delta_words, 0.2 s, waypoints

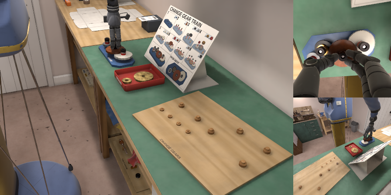R -165 632 1508, -1 100 1, 23 1 -97, 17, tips 0 -21 176, 15 19 178, -15 18 178. Base. Camera 1571, 0 54 84, 100 -1 0

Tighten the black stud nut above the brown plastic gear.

R right 2 cw 25 close 15t500512496i500493498m500494498 B500500500
